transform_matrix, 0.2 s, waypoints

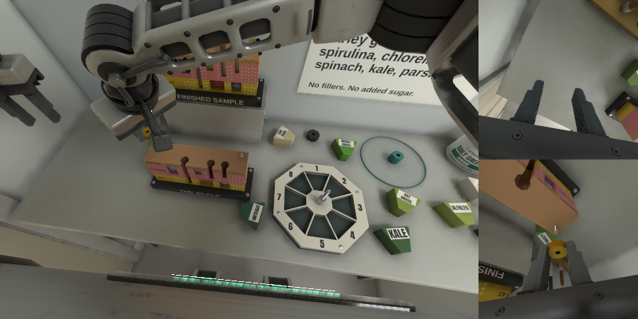R 364 213 168, 23 29 -93, -79 61 -1, 23. L 380 448 167, 0 0 -100, 27 -96 0, 40. Base. Head 5 57. Camera 109 6 481, 54 5 -84, 9 -100 0
right matrix: -0.564 -0.792 0.233 0.364 -0.735 0.611 0.294 0.213 -0.375 -0.006 -0.927 0.168; gripper: 0.023
left matrix: 0.962 0.272 0.003 0.380 0.272 -0.962 0.003 0.448 0.003 -0.002 -1.000 0.167; gripper: 0.040
base: 0.000 0.000 0.000
head: 0.088 0.996

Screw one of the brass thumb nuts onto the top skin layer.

right matrix: -0.564 -0.792 0.233 0.364 -0.735 0.611 0.295 0.213 -0.376 -0.004 -0.927 0.150; gripper: 0.000
left matrix: 0.962 0.272 0.002 0.380 0.272 -0.962 0.002 0.448 0.003 -0.002 -1.000 0.167
